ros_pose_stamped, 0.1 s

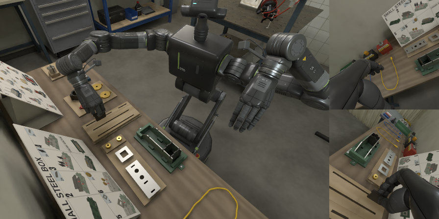R 571 -163 979, -1 1 -100, 18 98 1, 0, tips 15 39 124, 24 54 125, 7 54 125, -9 41 58, -21 41 53. L 372 340 1158, 0 0 -100, -100 0 0, 96, tips 15 12 123, 21 -106 124, 4 -106 125, -13 -107 122, -28 -104 102. Base. Camera 837 361 1598, -55 -37 -75, -60 80 4
right_pose: {position: {x: 0.5709, y: -0.1632, z: 0.9786}, orientation: {x: -0.091, y: -0.996, z: -0.006, w: 0.003}}
right_gripper: {position: 0.0000}
right_thumb: {thumb_x: 0.0148, thumb_y: 0.0391, thumb_z: 0.1238}
right_index: {index_x: 0.0237, index_y: 0.0539, index_z: 0.1250}
right_middle: {middle_x: 0.0067, middle_y: 0.0537, middle_z: 0.1253}
right_ring: {ring_x: -0.0095, ring_y: 0.0408, ring_z: 0.0578}
right_little: {little_x: -0.0214, little_y: 0.0406, little_z: 0.0526}
left_pose: {position: {x: 0.3715, y: 0.3399, z: 1.1577}, orientation: {x: 0.707, y: -0.707, z: 0.000, w: 0.001}}
left_gripper: {position: 0.0960}
left_thumb: {thumb_x: 0.0150, thumb_y: 0.0120, thumb_z: 0.1231}
left_index: {index_x: 0.0211, index_y: -0.1057, index_z: 0.1242}
left_middle: {middle_x: 0.0040, middle_y: -0.1062, middle_z: 0.1253}
left_ring: {ring_x: -0.0125, ring_y: -0.1069, ring_z: 0.1215}
left_little: {little_x: -0.0281, little_y: -0.1044, little_z: 0.1022}
base: {forward: 0.0000, left: 0.0000, turn_left: 0.000}

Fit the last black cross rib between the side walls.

right_pose: {position: {x: 0.5460, y: -0.0986, z: 0.9795}, orientation: {x: -0.087, y: -0.996, z: -0.014, w: 0.004}}
right_thumb: {thumb_x: 0.0162, thumb_y: 0.0498, thumb_z: 0.1203}
right_index: {index_x: 0.0222, index_y: 0.0493, index_z: 0.1240}
right_middle: {middle_x: 0.0061, middle_y: 0.0483, middle_z: 0.1225}
right_ring: {ring_x: -0.0100, ring_y: 0.0413, ring_z: 0.0567}
right_little: {little_x: -0.0214, little_y: 0.0415, little_z: 0.0508}
left_pose: {position: {x: 0.3722, y: 0.3400, z: 1.1579}, orientation: {x: 0.707, y: -0.707, z: 0.000, w: 0.001}}
